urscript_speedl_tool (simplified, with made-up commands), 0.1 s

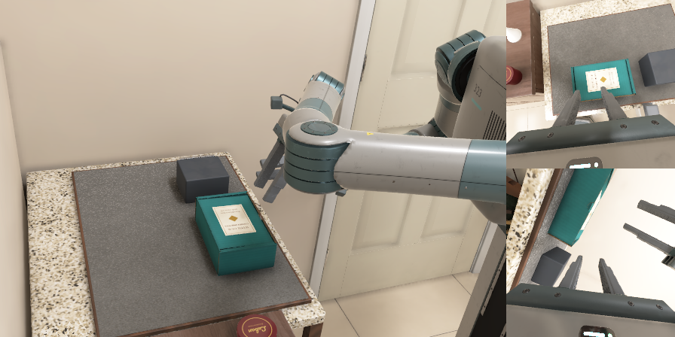R 90 759 1235, -95 0 -32, 12 -93 -35, 40. L 86 712 1075, -40 90 -14, -32 0 95, 50. Base. Camera 901, 4 52 85, 100 -8 0

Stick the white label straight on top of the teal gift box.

halt
